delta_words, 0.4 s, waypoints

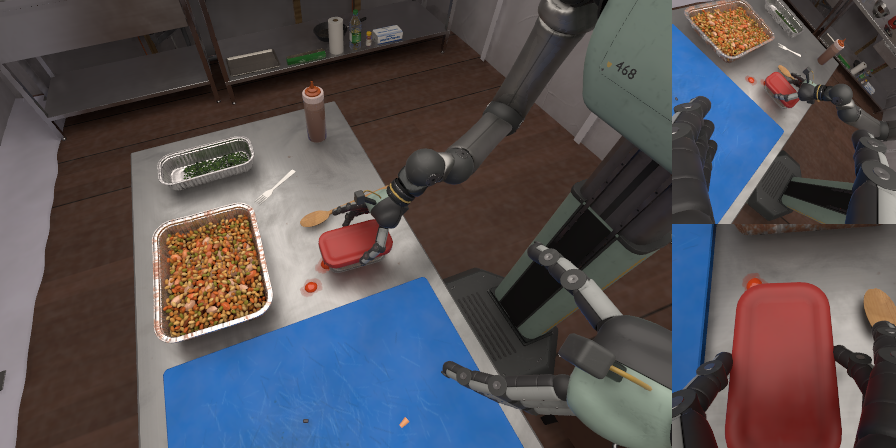R 20 700 455, -60 77 -22, -34 1 94, 92, tips 0 -57 145, 23 85 142, 0 52 147, -23 85 142. L 161 354 131, -43 60 67, 54 -43 72, 126, tips 0 76 145, 23 -74 147, 0 -74 147, -23 -74 147. Camera 772, -3 81 58, 100 4 0

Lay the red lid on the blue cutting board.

R up 20 tipaway 0 close 15t500519500i500496502m500472498r500496502 L right 0
